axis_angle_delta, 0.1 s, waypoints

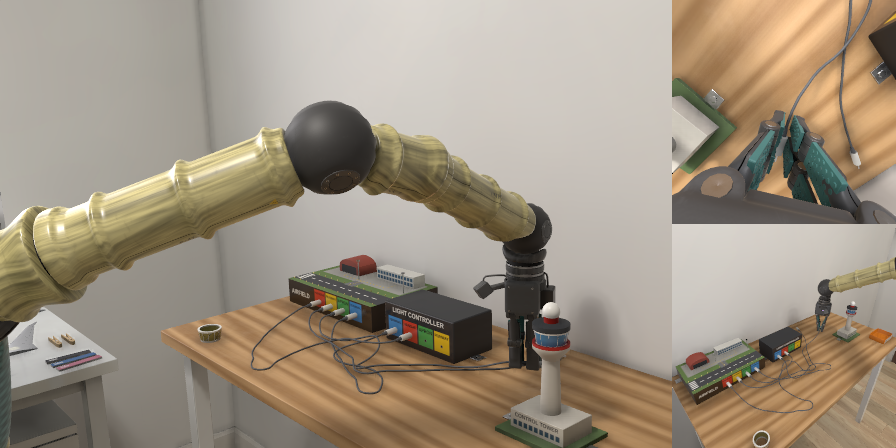R 815 -651 62, 1 0 -100, 96 30 1, 10. Camera -357 -1248 594, 74 64 -21, 65 -76 -5

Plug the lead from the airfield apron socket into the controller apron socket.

position: -2.1 13.6 1.1; rotation: 0.01 0.00 1.00 31.5; gripper: 0.0
